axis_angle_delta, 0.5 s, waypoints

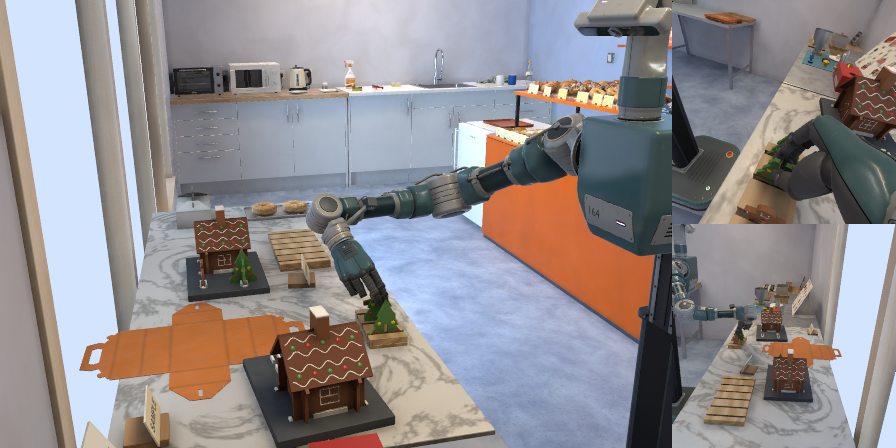R 449 -245 80, -42 11 -90, 6 99 10, 1, tips 15 38 124, 23 55 125, 7 53 125, -10 40 60, -21 40 55. Base. Camera 818 967 630, -21 -93 -29, -97 23 -2

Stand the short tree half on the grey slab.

position: 0.0 0.0 1.6; rotation: 0.71 0.13 -0.70 0.6; gripper: 0.0; thumb: 0.1 1.2 -0.4; index: -0.1 -0.7 -0.3; middle: -0.1 -0.5 -0.3; ring: -0.1 0.2 -0.3; little: 0.0 0.2 -0.4
base: 0.0 0.0 0.0
